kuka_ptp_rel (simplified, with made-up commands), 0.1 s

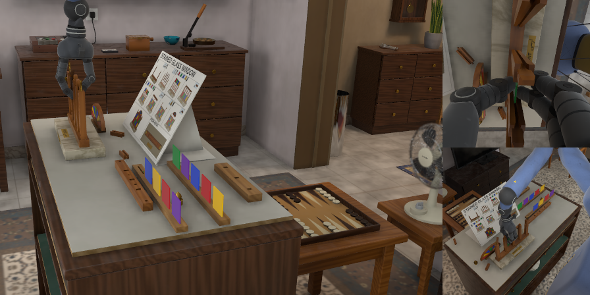R joints 116 19 -113 124 -64 16 11, 560 9 171, -7 -1 -100, -100 -3 7, 0, tips 0 -11 177, 15 10 178, -15 10 178. Torso joints 687. Base. Camera 349 -1748 610, 36 87 -34, 93 -37 4

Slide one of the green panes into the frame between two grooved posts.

PTP_REL {A1 -0.62, A2 -0.19, A3 -0.28, A4 -0.12, A5 0.13, A6 -0.72, A7 -0.02}
